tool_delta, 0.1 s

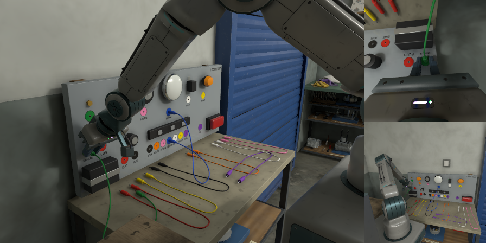R -252 287 683, -56 71 43, -62 0 -79, 20. Base. Camera 453, 0 29 96, 100 0 0

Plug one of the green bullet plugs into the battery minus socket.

R501500498500500500503 B500500500
